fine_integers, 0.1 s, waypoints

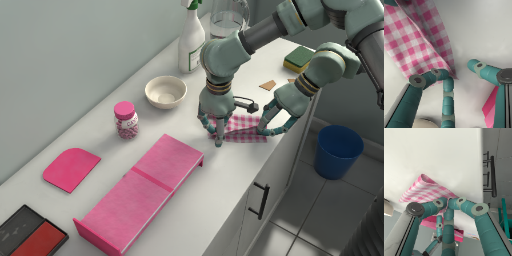R 437 339 821, -5 59 -81, -100 1 7, 0, tips 0 -8 147, 6 5 145, -6 5 145. L 456 465 824, 0 0 -100, -100 7 0, 23, tips 0 44 147, 7 -3 146, -7 -3 146. Camera -219 665 1593, 66 -13 -74, -19 -98 0
43743,33893,82061,-18478,19157,6709,3,0,-843,14672,577,495,14519,-617,512,14536,45594,46487,82372,21397,-22984,9,2343,0,4383,14657,677,-331,14621,-706,-325,14573

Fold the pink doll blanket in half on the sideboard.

43746,33937,82110,-18458,19135,6702,0,0,-2143,14672,577,295,14519,-518,312,14536,45566,46486,82415,21344,-23053,21,2146,0,4497,14641,499,-264,14546,-541,-309,14514
